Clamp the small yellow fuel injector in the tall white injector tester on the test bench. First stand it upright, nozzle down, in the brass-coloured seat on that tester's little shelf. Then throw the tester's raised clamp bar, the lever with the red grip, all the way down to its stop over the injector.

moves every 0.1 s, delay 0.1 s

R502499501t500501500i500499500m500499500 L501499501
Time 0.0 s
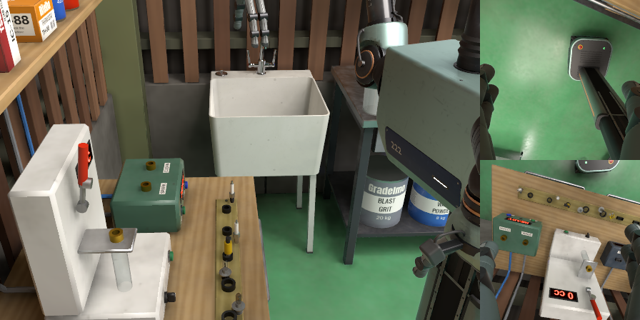C531 R505582520500600500534499406126t500425646i512574647m488574647e576533554 L571623355500600500466500594126t500575645i512426647m488426647e647549340

R501505500499499500500t500509500i500491500m500491500
R499514499499497501500t500512500i500488500m500488500
R497524498498495501500t500511500i500489500m500489500
R495533497497493501500t500508499i500490499m500490499
R494542496496491501500t500507500i500489500m500489500
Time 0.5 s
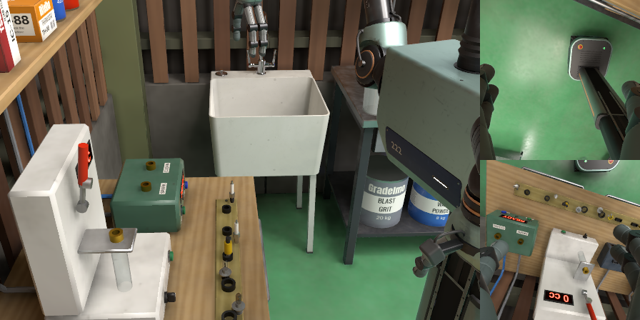C531 R504590519500600497539498408106t500437646i512561647m488561647e574535557 L571623355500600500466500594126t500575645i512426647m488426647e647548340

R493548495495489501500t500506500i500489500m500489500
R493552494495489501500t500506500i500488500m500488500
R493551494496489501500t500507500i500489500m500489500
R494549493496490501500t500508500i500489500m500489500
R495541494496491501500t500508500i500488500m500488500
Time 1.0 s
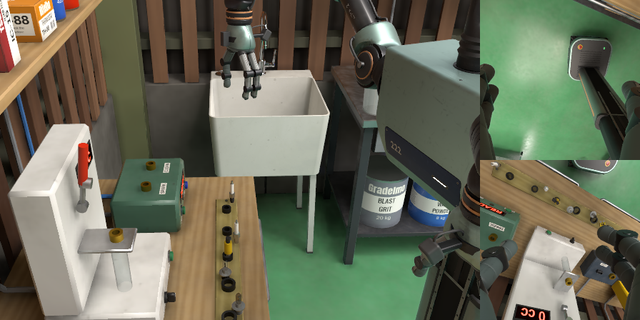C531 R499617515500599489556491418080t500447646i512544647m488544647e561554572 L571623356500600500466500594126t500575645i512426647m488426647e647548340

R497533495497493501500t500509500i500488500m500488500
R498524497499495502500t500509500i500495500m500495500
R500514498499497501500t500509500i500495500m500495500
R501505499t500510500
Rt500503499i500495499m500495499
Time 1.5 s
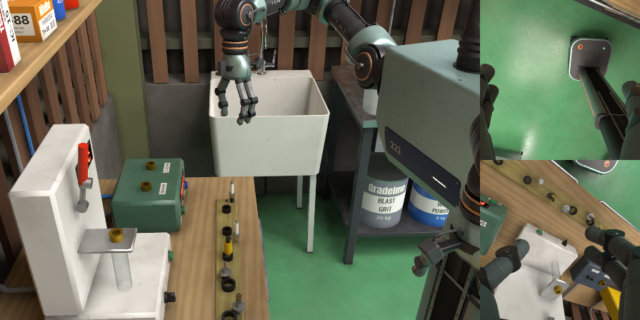C531 R497631513500599484564488424056t500460646i512533647m488533647e553573579 L571623356500600500466500594126t500575645i512426647m488426647e647549340

Rt500514497i500487497m500487497
Rt500503500i500498500m500498500
Rt500513498i500493499m500493499
Rt500498501i500506501m500506501
R502498501
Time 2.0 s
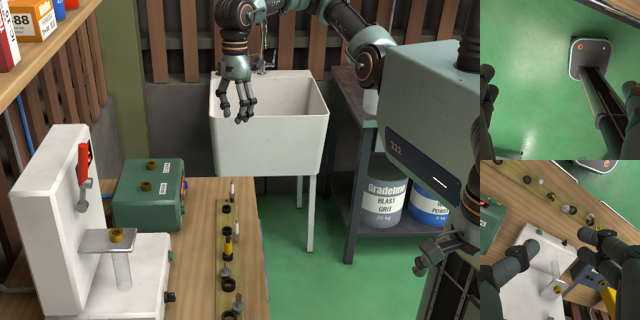C531 R497631513500599484564488424035t500472644i512525646m488525646e552573579 L571623356500600500466500594126t500575645i512426647m488426647e647548340

Ri500506501m500506501
hold
R502499500
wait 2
R501500500500499501500
R499503500499498501500
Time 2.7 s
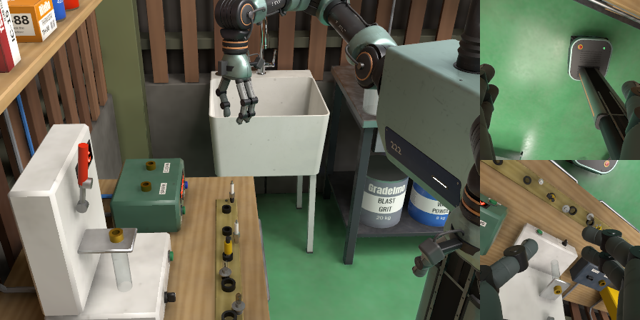C531 R497631513500599484564488424045t500468645i512530647m488530647e552574579 L571623356500600500466500594126t500575645i512426647m488426647e647548340

R496507500498497501500
R493511501498496501500
R490515500497494502500
R488519499496493503500
R487523499495492503500
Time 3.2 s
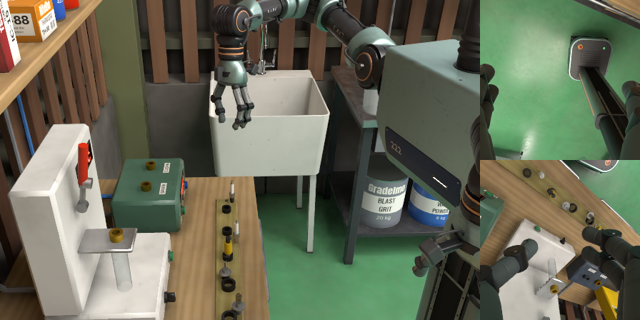C531 R494636513499598481570487429045t500468645i512530647m488530647e550580581 L571623356500600500466500594126t500575645i512426647m488426647e647548340

R487527499495492503500
R487532499495491504500e493540501
R488535498495491504500e496547500
R489538497495492504500e499547498
R491542498495492504500
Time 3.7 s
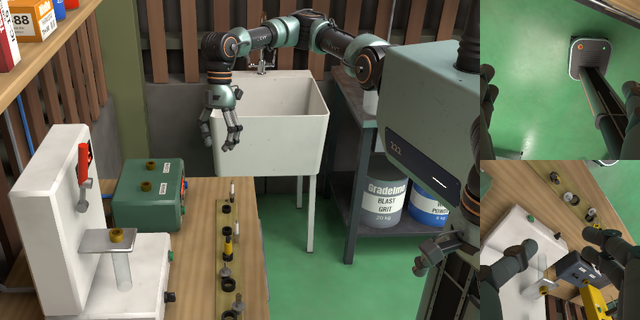C531 R486652511497596471581485443045t500468645i512530647m488530647e547601582 L571623356500600500466500594126t500575645i512426647m488426647e647549340

R494546497496492504500
R497546496496493504500
R500548496497493504500
R503548496497493504500
R506546495498494503500
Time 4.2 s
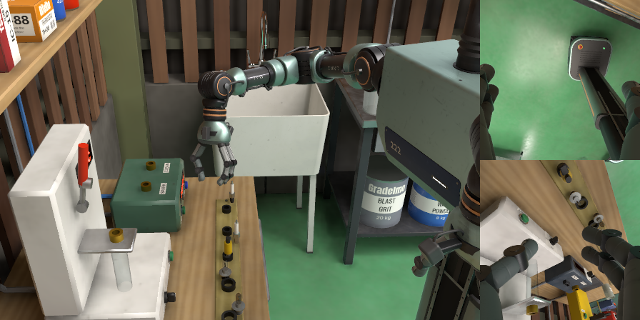C531 R482677509496592462589486457045t500468645i512530647m488530647e550626578 L571623356500600500466500594126t500575645i512426647m488426647e647549340

R509546494498495502500
R512542494499495502500
R513537494499495502500
R513533494500496501500
R512528494500497501500
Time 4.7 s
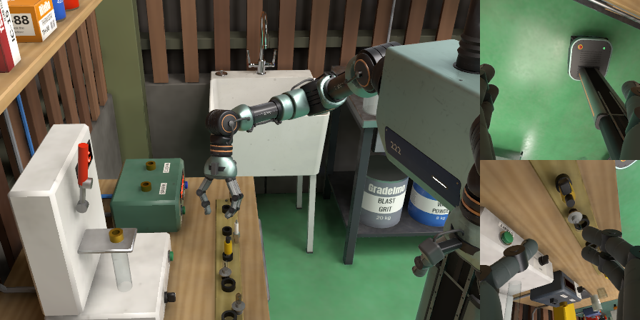C531 R487701506496591458594489467045t500468645i512530647m488530647e558646570 L571623356500600500466500594126t500575645i512426647m488426647e647548340

R510521496500498500500
R508516497500498500500
R505509498
R503504500
hold
